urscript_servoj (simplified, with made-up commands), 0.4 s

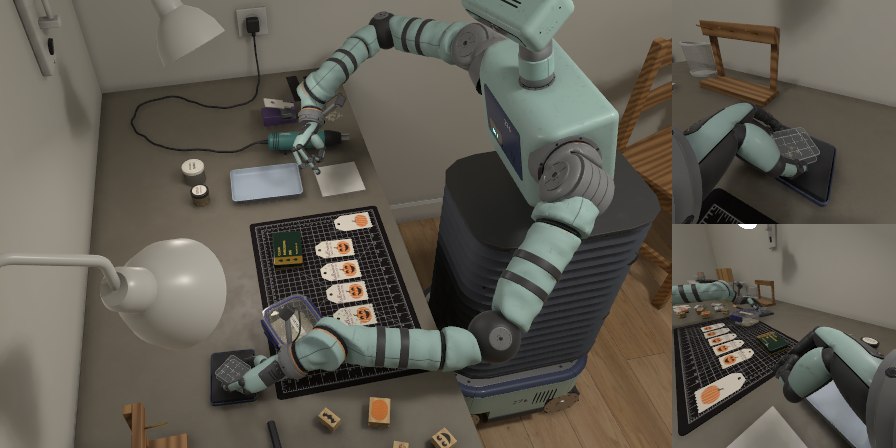R joints 53 72 -46 108 127 -37 16, 513 -136 87, -27 68 -68, 88 47 11, 0, tips 18 37 68, 14 40 105, 5 36 62. L joints 52 46 -23 68 45 -41 95, 755 322 25, 52 -56 -65, -73 -68 0, 30, tips 13 -10 105, 13 -66 105, 5 -38 53. Torso joints 139. Camera 698 953 1055, -14 -68 -72, -98 21 0
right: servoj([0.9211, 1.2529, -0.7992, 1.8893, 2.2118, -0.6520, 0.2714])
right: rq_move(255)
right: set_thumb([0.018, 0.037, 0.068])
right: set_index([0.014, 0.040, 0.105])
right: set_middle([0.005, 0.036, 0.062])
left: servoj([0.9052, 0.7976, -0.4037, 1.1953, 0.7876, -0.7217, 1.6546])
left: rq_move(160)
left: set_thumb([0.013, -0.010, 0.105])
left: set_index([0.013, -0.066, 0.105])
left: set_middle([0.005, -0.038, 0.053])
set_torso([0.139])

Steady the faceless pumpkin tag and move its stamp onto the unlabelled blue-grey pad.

right: servoj([0.9210, 1.2538, -0.7992, 1.8907, 2.2113, -0.6513, 0.2719])
right: set_thumb([0.018, 0.038, 0.068])
right: set_index([0.015, 0.040, 0.105])
left: servoj([0.9057, 0.8031, -0.4010, 1.2035, 0.7941, -0.7309, 1.6572])
left: rq_move(136)
left: set_thumb([0.013, -0.003, 0.105])
left: set_index([0.013, -0.073, 0.105])
left: set_middle([0.005, -0.037, 0.054])
